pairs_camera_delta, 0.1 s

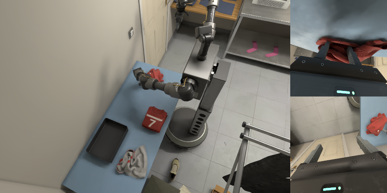R 331 -706 1738, 6 52 85, -41 79 -45, 110. L 70 -182 1916, 63 9 77, -49 -73 48, 56. Base. Camera 1573, -6 -52 -85

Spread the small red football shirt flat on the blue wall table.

R: position x=+0 y=+0 z=+0 | L: position x=+0 y=+0 z=+1 rotation rx=+0.0 ry=+0.0 rz=+0.0 | base forward=+0 left=+0 turn_left=+0.0
